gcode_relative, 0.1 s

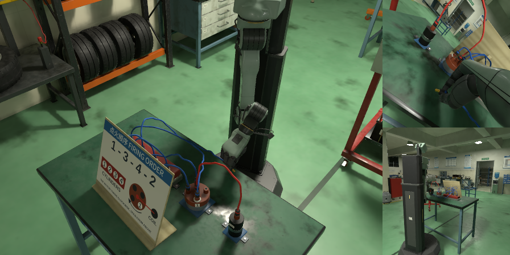R 509 91 868, 6 -15 -99, 96 -28 10, 2, tips 19 40 148, 21 70 150, 8 54 76, -14 52 67. Base. Camera 1470 389 1920, -68 -35 -64, -45 90 -1

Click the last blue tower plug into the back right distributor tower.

G91 G1 X-0.2 Y5.6 Z2.2 A-3.7 B0.4 C1.7 S0.0
